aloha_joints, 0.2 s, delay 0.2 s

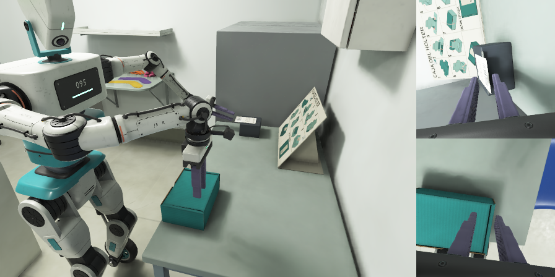R joints 88 14 -84 57 85 -94 43, 591 -112 152, 0 0 -100, -1 -100 0, 34. L joints 90 78 -144 72 85 37 -72, 556 621 89, 96 1 -27, -27 0 -96, 26. Torso joints 376. Base. Camera 777 -693 650, -23 85 -47, 97 26 0
[1.575, 1.369, -2.511, 1.254, 1.482, 0.639, -1.249, 0.21, 1.536, 0.247, -1.458, 0.987, 1.482, -1.638, 0.742, 0.27, 0.376, 0.000, 0.000, 0.000]

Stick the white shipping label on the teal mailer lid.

[1.409, 1.278, -2.382, 1.139, 1.523, 0.684, -1.228, 0.21, 1.536, 0.248, -1.458, 0.988, 1.483, -1.638, 0.742, 0.27, 0.376, 0.000, 0.000, 0.000]
